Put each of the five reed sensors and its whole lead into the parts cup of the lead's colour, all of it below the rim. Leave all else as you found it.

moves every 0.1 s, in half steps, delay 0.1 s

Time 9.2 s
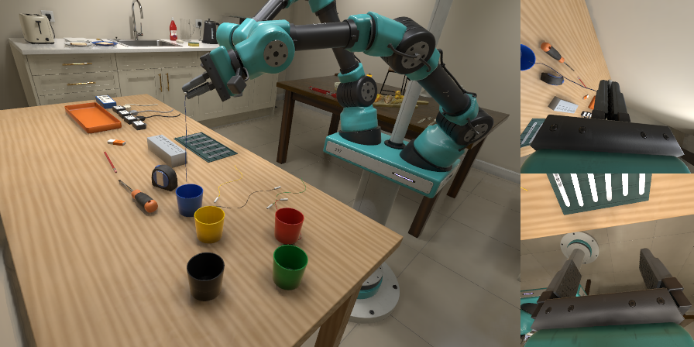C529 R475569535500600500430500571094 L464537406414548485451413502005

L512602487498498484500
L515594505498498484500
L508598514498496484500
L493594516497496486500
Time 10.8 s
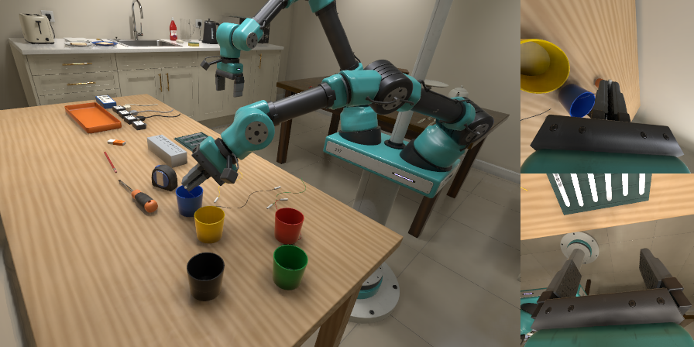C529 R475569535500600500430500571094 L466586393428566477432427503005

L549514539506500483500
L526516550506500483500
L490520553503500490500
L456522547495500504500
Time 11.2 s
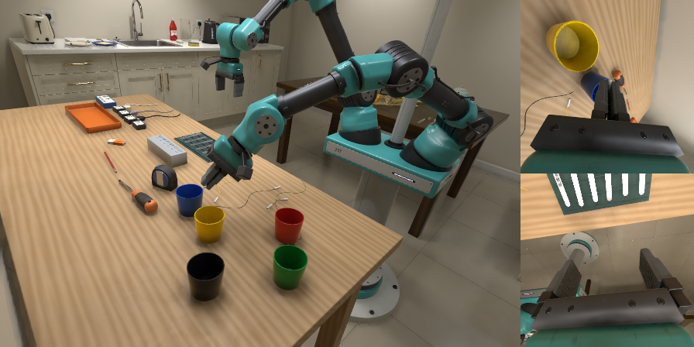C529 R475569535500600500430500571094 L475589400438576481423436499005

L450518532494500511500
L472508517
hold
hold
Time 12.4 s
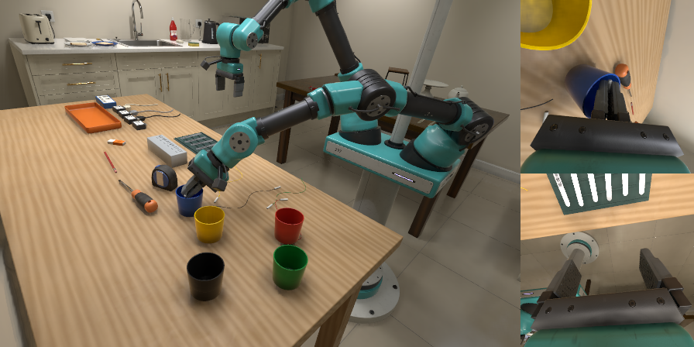C529 R475569535500600500430500571094 L460604409433571478427432502009

hold
hold
hold
hold
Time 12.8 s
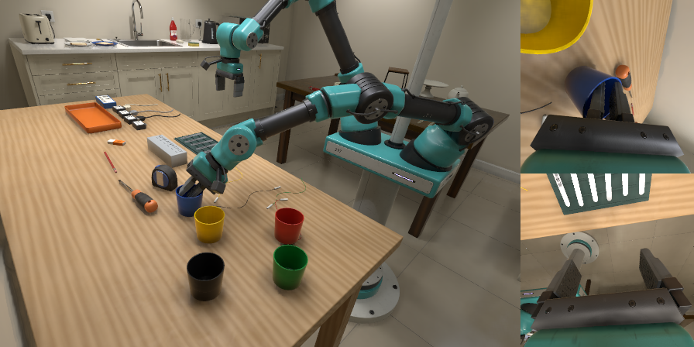C529 R475569535500600500430500571094 L459605409433571478427432502012

L504482500
L510460505499500498512
L526436511498504494500
L540430521496508489500
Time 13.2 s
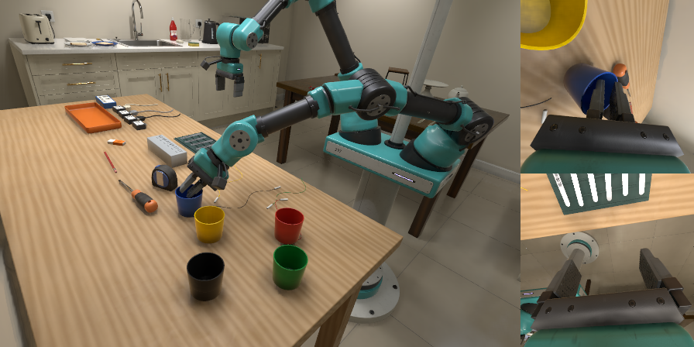C529 R475569535500600500430500571094 L461601409434571478427432502016

L551456527491514482500
L559494535491520476500
L561514536492524473500
L561516536491526471500
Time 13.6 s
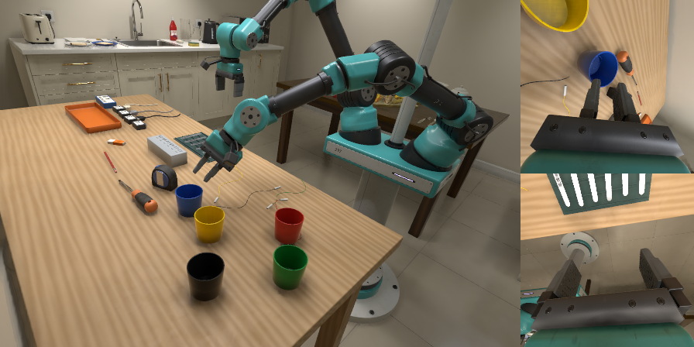C529 R475569535500600500430500571094 L471592415441578480419442513024

L560518535491526471500
L561516536494526472500
L562518538496526472500
L562516538496528472500
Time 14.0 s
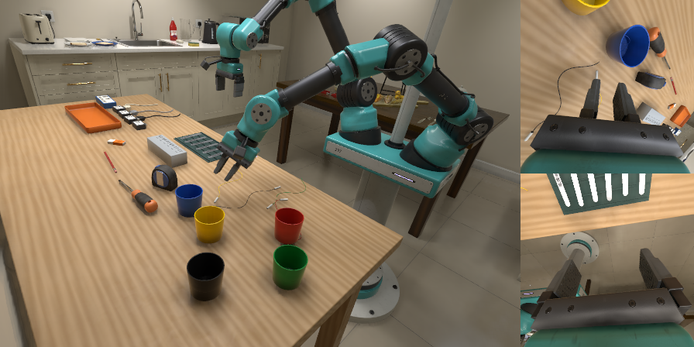C529 R475569535500600500430500571094 L484595423454588485414460532024

L561516536496528474500
L560516535498528473500
L561518536498528473500
L561516536501528474500
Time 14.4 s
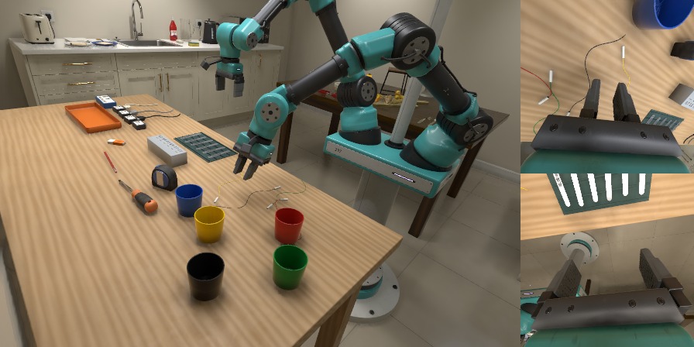C529 R475569535500600500430500571094 L498599431470595490417479551024

L561516536501530476500
L561518536503530475500
L561518536503530475500
L556516534504528477500
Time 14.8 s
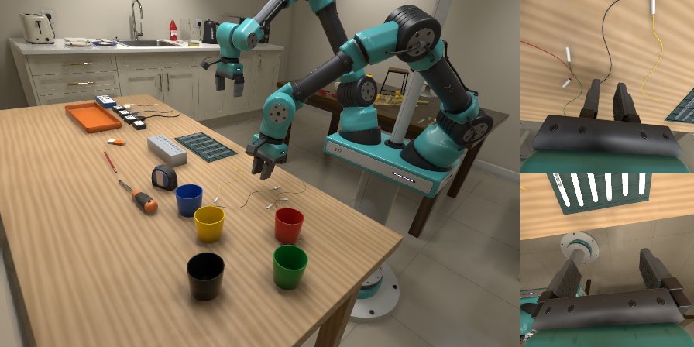C529 R475569535500600500430500571094 L511602438486599495427493568024

L545512528505522481500
L531510520504516488500
L517506511502508493500
L506500504501502497500
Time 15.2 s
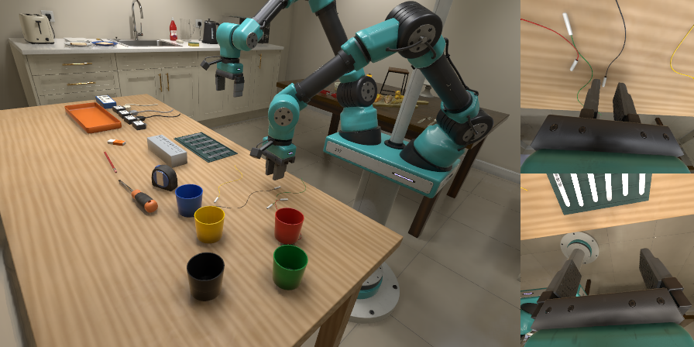C529 R475569535500600500430500571094 L521606444499600500440500580024

L500500500
hold
hold
hold
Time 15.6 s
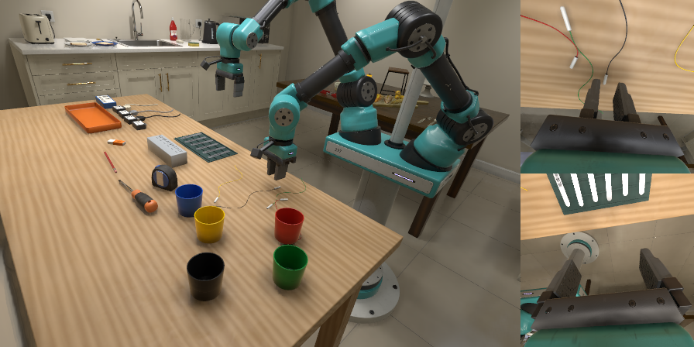C529 R475569535500600500430500571094 L522606445500600500441500580024

hold
L500516500
L497532499
L497542499
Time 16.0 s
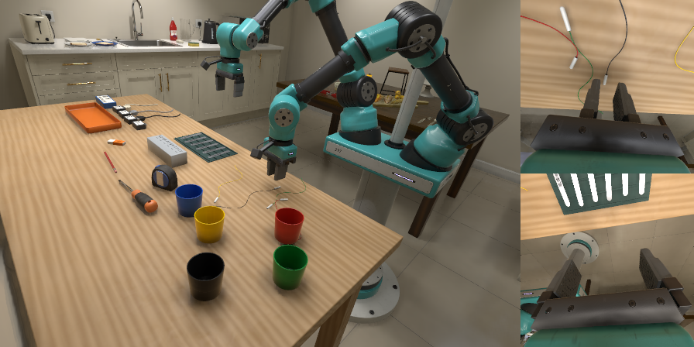C529 R475569535500600500430500571094 L522607445500600500440500580024

L497544499
L497540499500498500500
L498530501
L500514500
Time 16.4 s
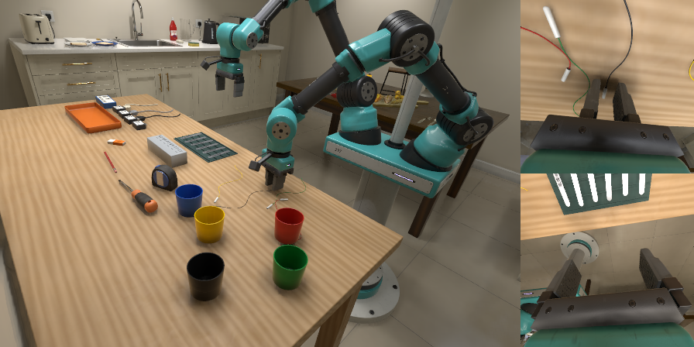C529 R475569535500600500430500571094 L521616445500600500440500580024

hold
L500500500
L500500500500500500476
hold
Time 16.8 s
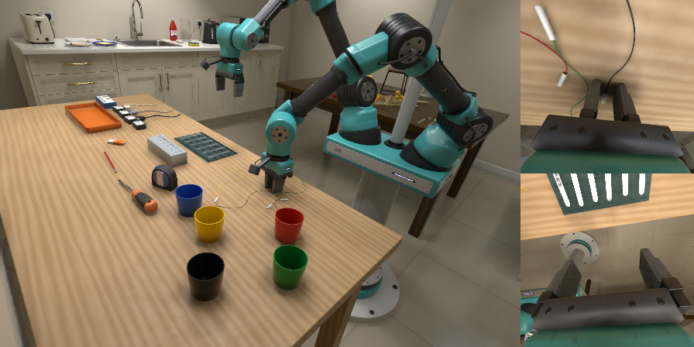C529 R475569535500600500430500571094 L521618445500600500440500580024

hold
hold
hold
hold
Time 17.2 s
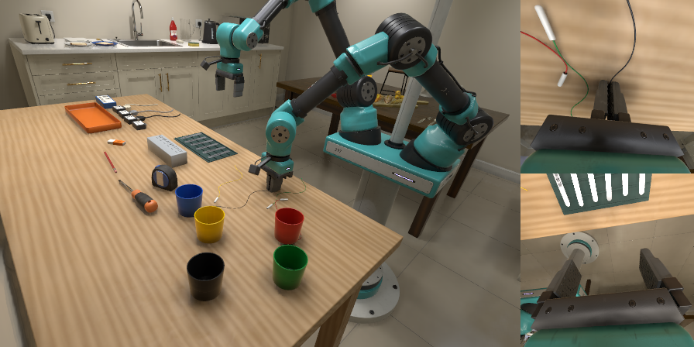C529 R475569535500600500430500571094 L521618445500600500440500580005

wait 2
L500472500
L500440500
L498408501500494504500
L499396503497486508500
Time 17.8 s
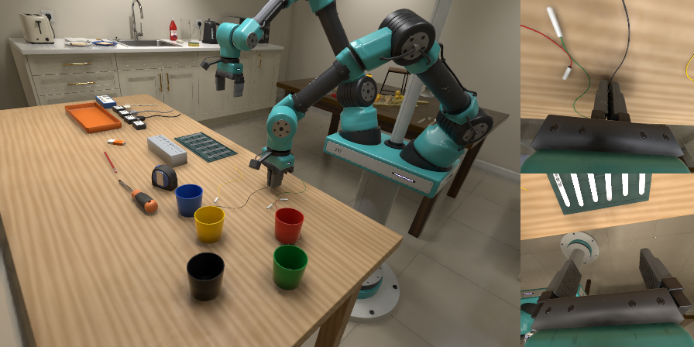C529 R475569535500600500430500571094 L521611445500600500440500580006

L500388504494480513500
L498386505496474517500
L496386506497470520500
L495390504497470520500
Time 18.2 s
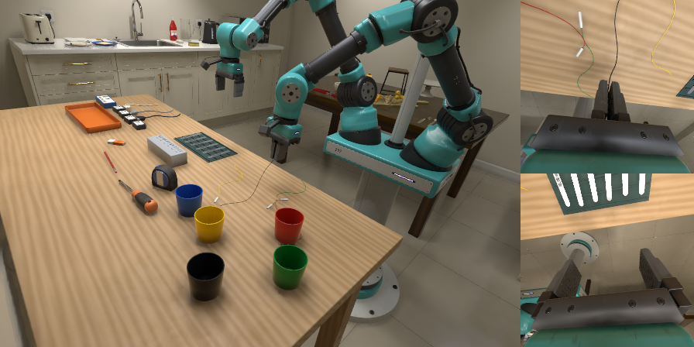C529 R475569535500600500430500571094 L521587445490599496429496570005

L492402501499472520500
L489414498500472522500
L486436497500470523500
L485452495500472523500
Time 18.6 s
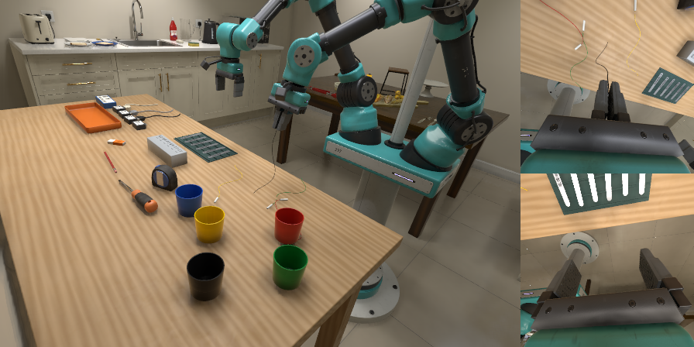C529 R475569535500600500430500571094 L519566446476597491417484553005

L485456489502472523500
L487450482504472522500
L484428470505474524500
L480410458506474526500
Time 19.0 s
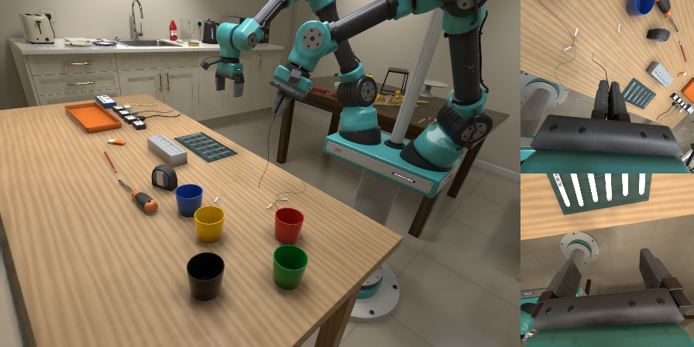C529 R475569535500600500430500571094 L516555443463592486411469533005

L475422445506474526500
L471454436507474523500
L469478420507474525500
L466492412508476527500
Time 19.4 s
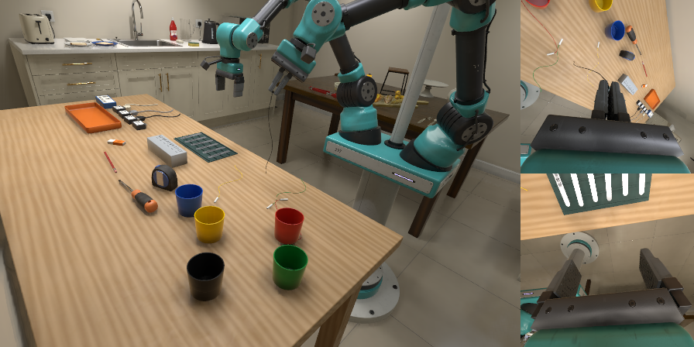C529 R475569535500600500430500571094 L511539432449584482414451514005

L464498407510476526500
L464498407510476526500
L465498404511478528500
L467498408513480527500
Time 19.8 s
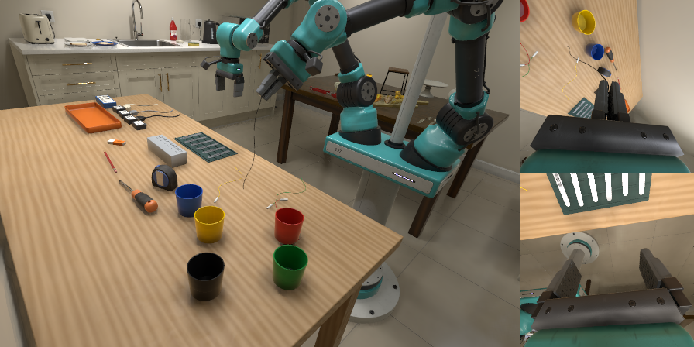C529 R475569535500600500430500571094 L503538412438575477424435494005

L466498406513478527500
L465500404513478527500
L468498405514482527500
L467498403515482528500
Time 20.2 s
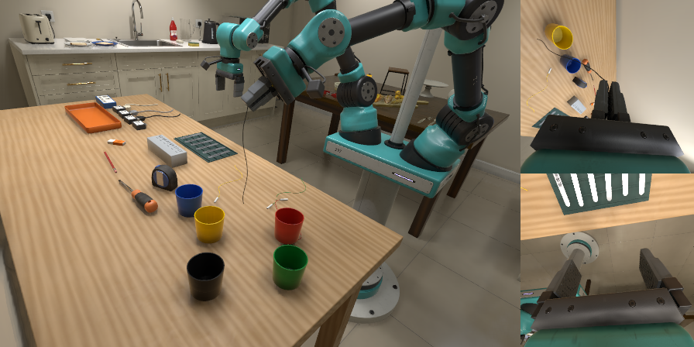C529 R475569535500600500430500571094 L496537392428564473441423476005

L468496405515482528500
L468498405515484528500
L472496416517484528500
L478500425517486528500
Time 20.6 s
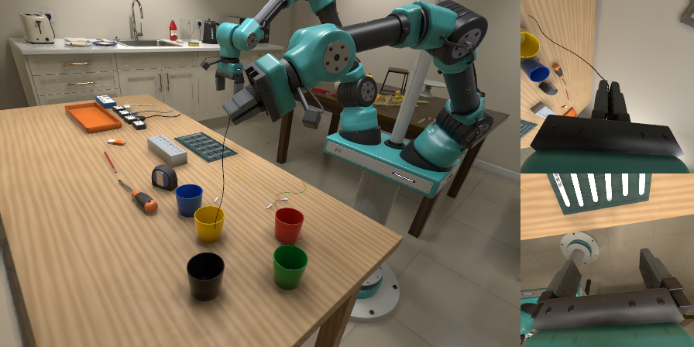C529 R475569535500600500430500571094 L489536371419551471462416460005

L482496436518486530500
L484498448518488530500
L488496464513492523500
L492500473510494515500
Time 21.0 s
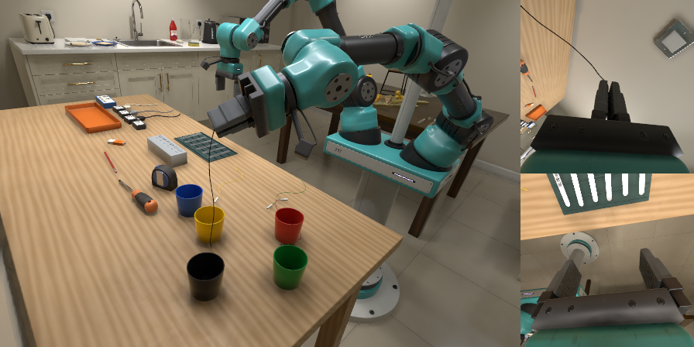C529 R475569535500600500430500571094 L485536357413537468485417446005

L495498487505496509500
hold
hold
hold
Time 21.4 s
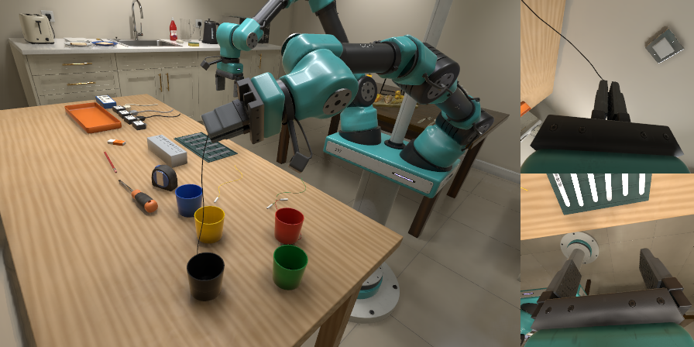C529 R475569535500600500430500571094 L483536353411532467493419442005

hold
hold
hold
hold
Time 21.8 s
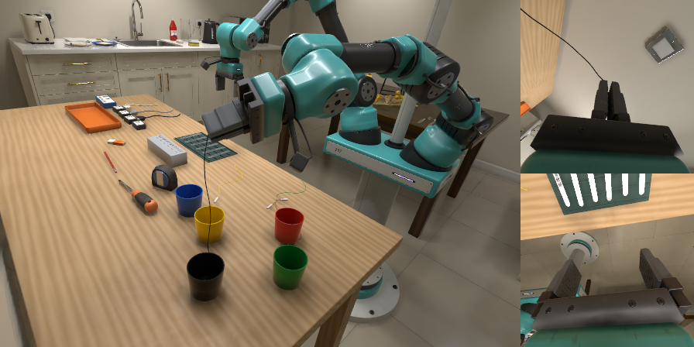C529 R475569535500600500430500571094 L483536354411532467493419442005

hold
hold
hold
hold
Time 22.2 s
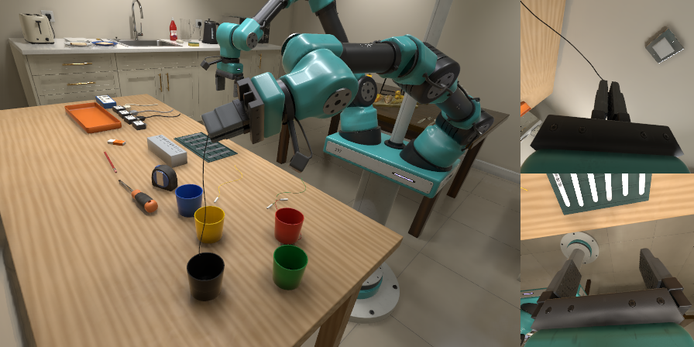C529 R475569535500600500430500571094 L483536354411532467493419442005

hold
hold
hold
L493542505504502499500
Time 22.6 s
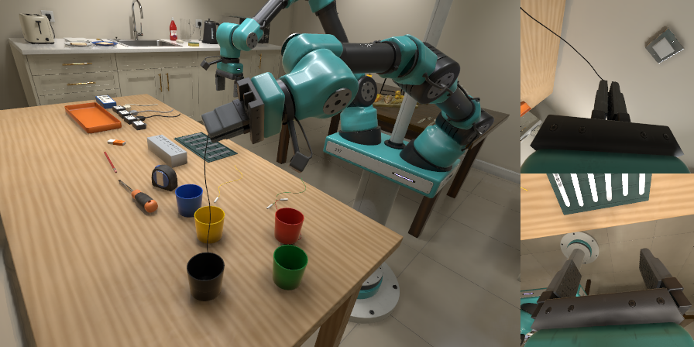C529 R475569535500600500430500571094 L483536354411532467493419442005

L488584509506504498500
L498604505507504497500
L513598499509504495500
L514598491507504497500
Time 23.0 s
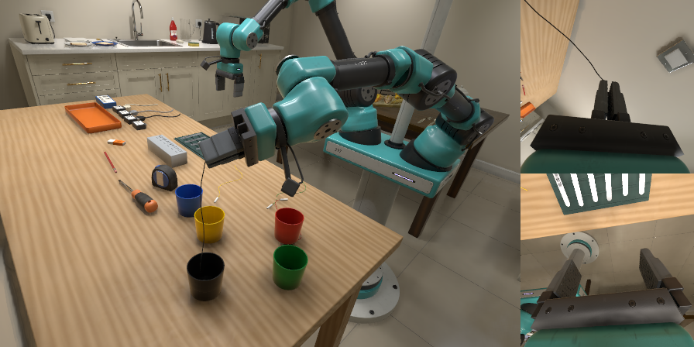C529 R475569535500600500430500571094 L482550355411534470491421439005

L502590484503502503500
L480576488500502506500
L459562494497500510500
L455554505497500510500
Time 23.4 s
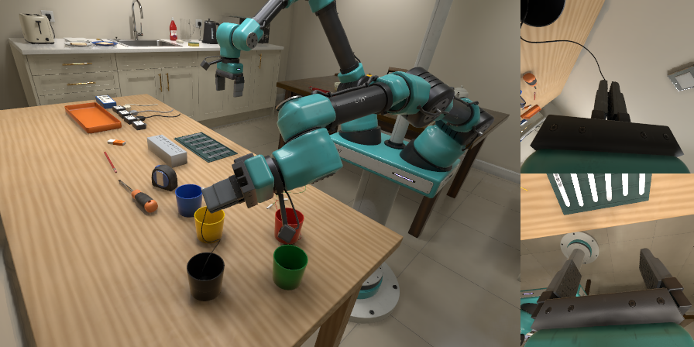C529 R475569535500600500430500571094 L482569352410534473490423437005

L458554525
L466548539501502502500
L474536538502502499500
L491528531504502494500
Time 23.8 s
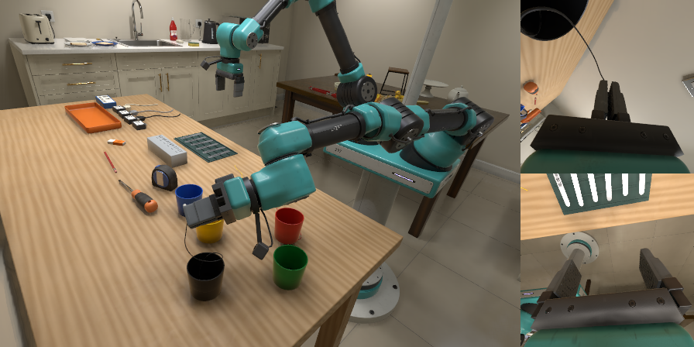C529 R475569535500600500430500571094 L473581357408530473493422437005

L513516529509504490500
L533508526511504489500
L549508522511504485500
L565512520513506478500
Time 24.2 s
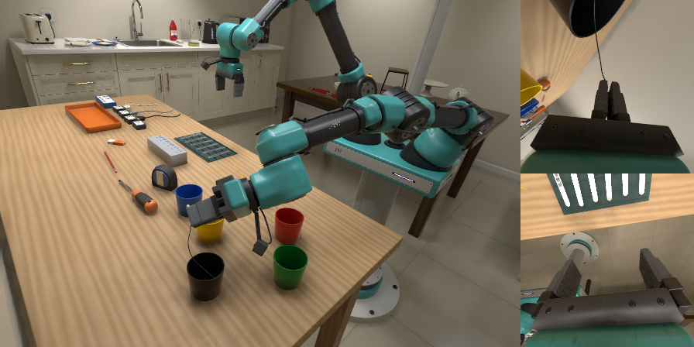C529 R475569535500600500430500571094 L475585363410536477488426434005

L565514501509504479500
L551516476
L526518451499500503500
L496512429493498516500
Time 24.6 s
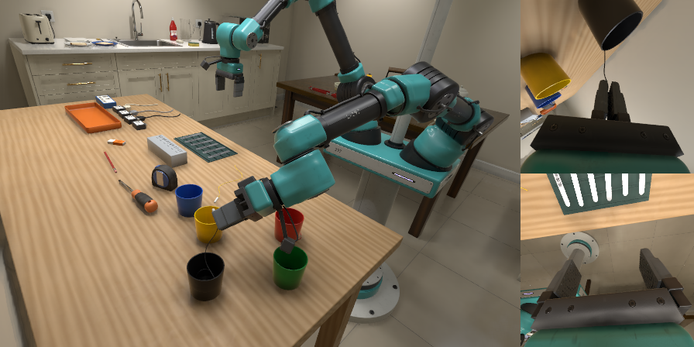C529 R475569535500600500430500571094 L487588363414548482477432430005

L483508438489496517500
L490504469
hold
hold
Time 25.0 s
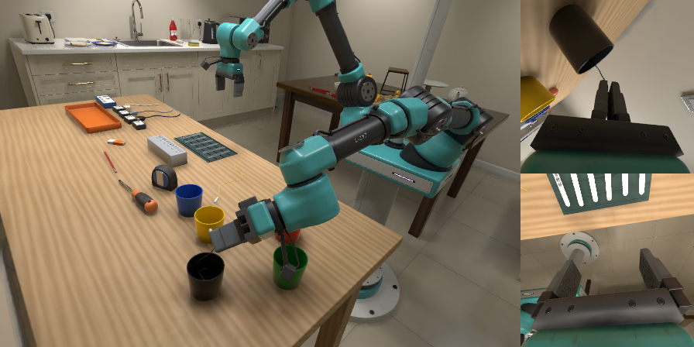C529 R475569535500600500430500571094 L486590352411539478485427433005

hold
hold
L485512523
L474524549503502497500
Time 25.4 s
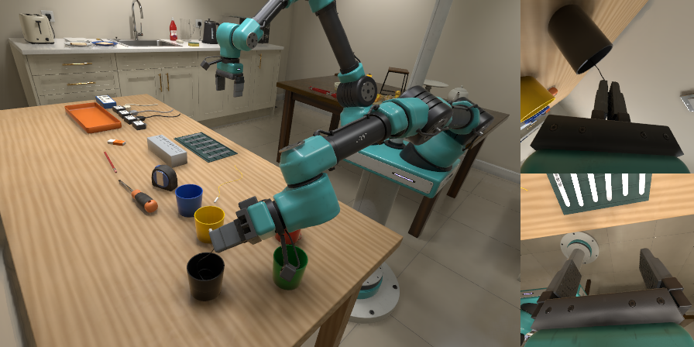C529 R475569535500600500430500571094 L486590352411539477485427433005

L483530568509504490500
L506528571512506482500
L516522554512506482500
L517514528508502488500
